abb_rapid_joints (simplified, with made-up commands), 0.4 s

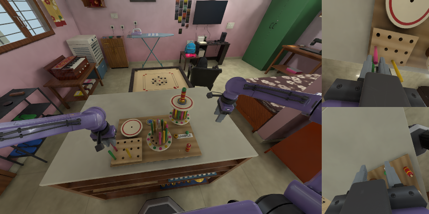R joints 148 61 23 101 -41 -88 157, 486 -399 183, 0 0 -100, -94 34 0, 48. L joints 128 50 45 120 -53 -79 79, 432 208 132, 0 0 -100, -2 -100 0, 21. Torso joints 782. Base. Camera 131 -12 661, 71 -10 -70, -14 -99 0
T_ROB_R: MoveAbsJ [147.8,60.9,23.4,100.8,-41.4,-88.3,157.3], v10, fine, tool0;
T_ROB_R: g_MoveTo 47.7;
T_ROB_L: MoveAbsJ [127.9,50.3,45.1,120.2,-53.1,-79.0,79.1], v10, fine, tool0;
T_ROB_L: g_MoveTo 20.6;
Set_torso [781.6];
Set_base [0.0,0.0,0.0];

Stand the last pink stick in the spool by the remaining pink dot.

T_ROB_L: MoveAbsJ [128.6,50.3,45.2,120.2,-52.3,-79.7,79.0], v10, fine, tool0;
T_ROB_L: g_MoveTo 0.0;
